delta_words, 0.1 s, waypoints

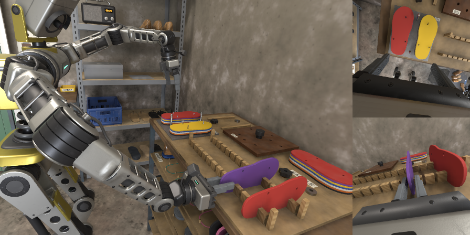R 179 390 517, 93 2 37, 37 0 -93, 20. L -4 198 980, 19 98 8, 38 0 -93, 110. Base. Camera 439, 2 35 94, 100 -7 0

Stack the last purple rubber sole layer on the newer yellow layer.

R right 0 L right 0 tipleft 1 B500500500
